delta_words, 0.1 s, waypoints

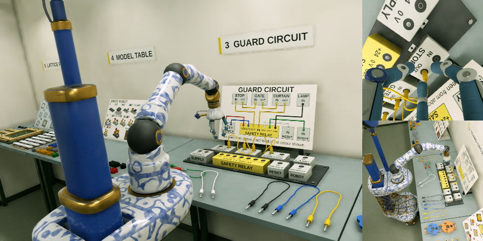R 136 453 1477, 5 100 8, 51 -9 85, 32, tips 0 -23 147, 20 12 147, -23 13 147. Base. Camera 1322, -3 24 97, 99 12 0

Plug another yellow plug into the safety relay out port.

R left 51 up 6 near 6 tipnear 1 close 1t500500500i501500500m503499500 B500500500
